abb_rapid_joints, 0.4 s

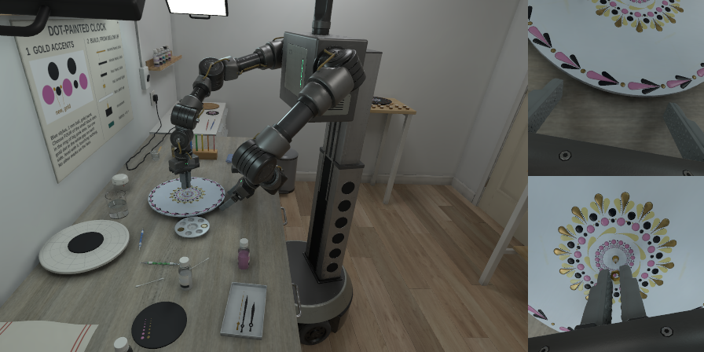R joints 80 -12 -127 53 -56 12 -140, 554 4 812, 0 0 -100, 85 53 0, 10. L joints 55 17 -142 109 56 -69 -114, 398 75 772, 65 -27 -71, -38 -92 0, 110. Torso joints 814. Base. Camera 534 1137 1436, -23 -86 -46, -97 23 5
T_ROB_R: MoveAbsJ [80.1,-12.0,-127.0,53.1,-55.5,12.0,-139.9], vmax, fine, tool0;
T_ROB_R: g_MoveTo 10.1;
T_ROB_L: MoveAbsJ [54.6,17.4,-141.8,108.5,55.9,-68.6,-113.7], vmax, fine, tool0;
T_ROB_L: g_MoveTo 110.0;
Set_torso [813.6];
Set_base [0.0,0.0,0.0];

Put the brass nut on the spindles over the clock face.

T_ROB_R: MoveAbsJ [79.9,-12.3,-127.4,52.4,-55.4,12.3,-140.2], vmax, fine, tool0;
T_ROB_R: g_MoveTo 0.3;
